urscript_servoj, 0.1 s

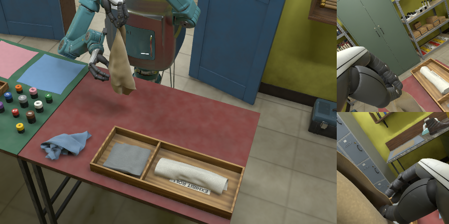R joints 50 16 -45 124 9 -64 112, 543 49 1020, 30 92 -26, 95 -31 0, 15, tips 16 32 124, 21 62 125, 4 63 125. L joints 164 -20 -140 48 122 -115 117, 520 83 1253, 26 24 -93, -4 -96 -26, 0, tips 15 -45 121, 21 -53 124, 4 -55 124. Torso joints 208. Base. Camera 1621 640 2025, -68 -20 -70, -34 94 6
servoj([0.8810, 0.2722, -0.7774, 2.1701, 0.1569, -1.1257, 1.9466]) # right
rq_move(214) # right
set_thumb([0.016, 0.032, 0.124]) # right
set_index([0.021, 0.062, 0.125]) # right
set_middle([0.004, 0.063, 0.125]) # right
servoj([2.8665, -0.3455, -2.4454, 0.8462, 2.1326, -2.0127, 2.0432]) # left
rq_move(255) # left
set_thumb([0.015, -0.045, 0.121]) # left
set_index([0.021, -0.053, 0.124]) # left
set_middle([0.004, -0.055, 0.124]) # left
set_torso([0.208])
set_base([0.000, 0.000, 0.0000])

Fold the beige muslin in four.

servoj([0.8760, 0.2691, -0.7806, 2.1782, 0.1496, -1.1328, 1.9482]) # right
rq_move(235) # right
set_thumb([0.016, 0.036, 0.124]) # right
set_index([0.021, 0.058, 0.125]) # right
set_middle([0.004, 0.058, 0.125]) # right
set_thumb([0.017, -0.053, 0.118]) # left
set_index([0.020, -0.047, 0.122]) # left
set_middle([0.004, -0.052, 0.123]) # left
set_base([0.000, 0.000, -0.0001])
